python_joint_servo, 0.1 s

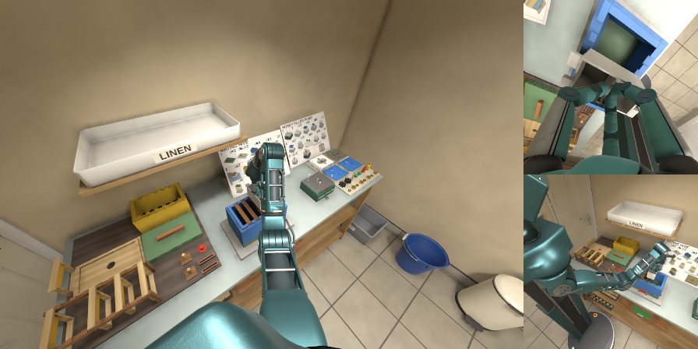R joints -56 49 85 21 -98 156, 354 482 1101, -1 0 -100, 0 -100 0, 1, tips 0 -12 152, 7 4 152, -6 4 152. Torso joints 739. Base. Head 55 42. Camera 79 69 1641, 43 61 -67, 82 -57 0
arm.servo_j([-0.981, 0.855, 1.482, 0.373, -1.717, 2.730])
arm.gripper.move(0.001)
arm.move_thumb(0.000, -0.012, 0.152)
arm.move_index(0.007, 0.004, 0.152)
arm.move_middle(-0.006, 0.004, 0.152)
torso.move(0.739)
base.move(0.000, 0.000, 0.000)
head.move(0.959, 0.732)

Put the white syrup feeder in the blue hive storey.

arm.servo_j([-0.963, 0.862, 1.456, 0.383, -1.704, 2.712])
arm.move_thumb(0.000, -0.006, 0.149)
arm.move_index(-0.001, -0.001, 0.147)
arm.move_middle(0.002, -0.002, 0.147)
